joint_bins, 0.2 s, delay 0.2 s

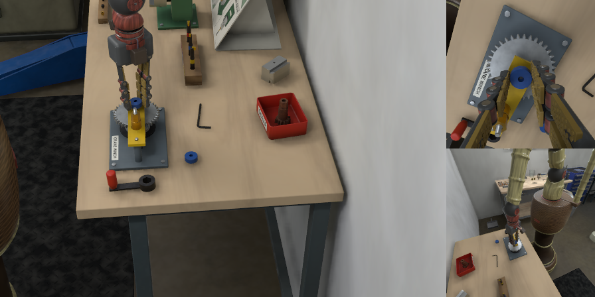R joints -7 28 25 108 0 19 89, 513 57 100, -1 0 -100, 99 12 0, 29. Torso joints 409. Camera 69 -1293 1181, 34 67 -66, 90 -44 1

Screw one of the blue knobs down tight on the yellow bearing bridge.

128 127 129 128 130 126 208 40 128
